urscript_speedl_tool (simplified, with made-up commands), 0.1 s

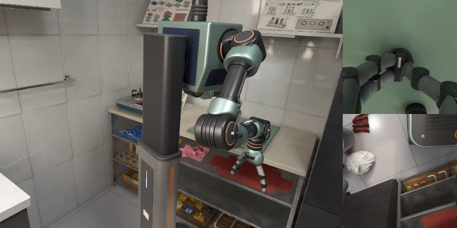R 346 579 841, 0 100 0, -58 0 82, 126, tips 0 -75 146, 12 74 147, -12 74 147. L 393 620 1500, 0 100 0, 33 0 -95, 6, tips 0 11 145, 12 -12 147, -12 -13 146. Base. Camera 1446, 2 34 94, 100 -5 0

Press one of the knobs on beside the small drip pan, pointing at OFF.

right: speedl(in_tool([0.000, 0.000, 0.000, 0.00, 0.00, 0.00]), a=5)
right: rq_move(0)
right: set_thumb([0.000, 0.000, 0.000])
right: set_index([0.000, 0.000, 0.000])
right: set_middle([0.000, 0.000, 0.000])
left: speedl(in_tool([-0.043, -0.038, -0.070, 0.00, 0.00, 0.00]), a=5)
left: rq_move(255)
left: set_thumb([0.000, 0.000, 0.000])
left: set_index([0.000, 0.000, 0.000])
left: set_middle([0.000, 0.000, 0.000])
set_base([0.000, 0.000, 0.00])
